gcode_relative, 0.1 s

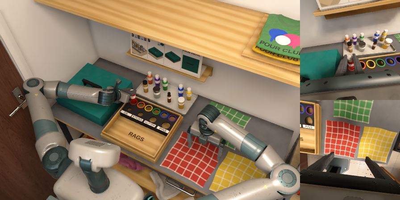R 476 -215 195, 0 0 -100, 0 -100 0, 128. L 669 304 135, 79 0 -62, 0 -100 0, 22. Base. Camera -209 -431 1404, 52 37 -77, 51 -86 -7

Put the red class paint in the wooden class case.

T2 G91 G1 X0.5 Y-0.4 Z-2.2 A0.0 B0.0 C0.0 S20.1
